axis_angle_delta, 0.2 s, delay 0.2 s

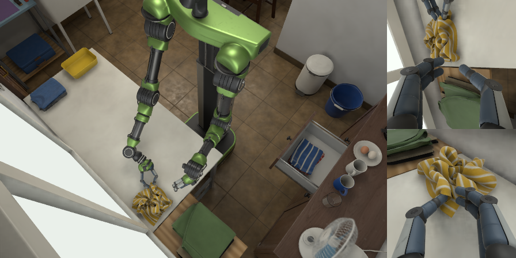R 623 135 281, 49 74 -46, 85 -51 7, 14, tips 0 -16 146, 12 15 147, -12 15 147. L 527 289 371, 62 -25 -74, -69 28 -67, 28, tips 0 23 145, 12 -22 147, -12 -22 147. Base. Camera 672 601 1827, -29 -31 -91, -69 73 -3

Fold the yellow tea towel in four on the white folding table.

right position: -0.7 0.7 -0.1; rotation: -0.09 0.02 1.00 0.1; gripper: 1.4; thumb: 0.0 0.0 0.0; index: 0.0 0.0 0.0; middle: 0.0 0.0 -0.1
left position: 0.0 0.0 0.0; gripper: 2.8; thumb: 0.0 0.0 0.0; index: 0.0 0.0 0.0; middle: 0.0 0.1 0.0
